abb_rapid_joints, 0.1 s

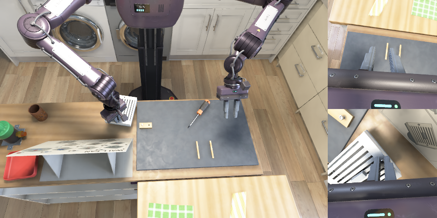R joints 84 37 -111 93 -65 -6 -79, 467 -173 99, 0 1 -100, 71 -70 -1, 8. L joints 73 77 -80 118 -53 -33 -58, 547 315 268, 64 4 -76, 5 -100 -1, 28. Torso joints 898. Base. Camera 916 -11 1000, -48 6 -87, 6 100 4
T_ROB_R: MoveAbsJ [84.0,37.0,-111.3,93.4,-65.1,-6.1,-79.3], vmax, fine, tool0;
T_ROB_R: g_MoveTo 7.8;
T_ROB_L: MoveAbsJ [72.8,76.5,-80.1,118.4,-52.7,-33.0,-57.9], vmax, fine, tool0;
T_ROB_L: g_MoveTo 27.8;
Set_torso [897.9];
Set_base [0.0,0.0,0.0];

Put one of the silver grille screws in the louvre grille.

T_ROB_R: MoveAbsJ [84.0,37.0,-111.3,93.5,-65.1,-6.1,-79.2], vmax, fine, tool0;
T_ROB_R: g_MoveTo 21.8;
Set_base [-0.1,0.0,0.0];
